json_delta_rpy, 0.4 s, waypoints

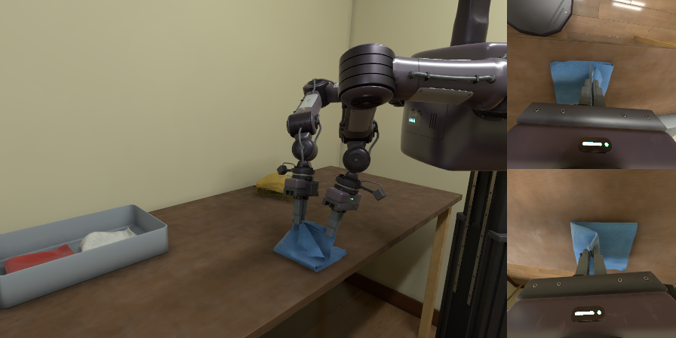R 407 -109 889, 9 25 -96, -75 -62 -23, 8. L 337 -25 889, 26 4 -96, 75 62 23, 2. Base. Camera 618 780 1271, -8 -97 -25, -100 8 2

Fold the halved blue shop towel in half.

{"right": {"position": {"x": -9.8, "y": -8.0, "z": -14.4}, "rotation": {"roll": 1.2, "pitch": -1.1, "yaw": 0.0}, "grip": 0.06}, "left": {"position": {"x": -10.1, "y": -8.3, "z": -14.5}, "rotation": {"roll": 1.2, "pitch": -1.4, "yaw": 0.0}, "grip": 0.00}, "base": {"forward": 0.0, "left": -0.4, "turn_left": 0.0}}
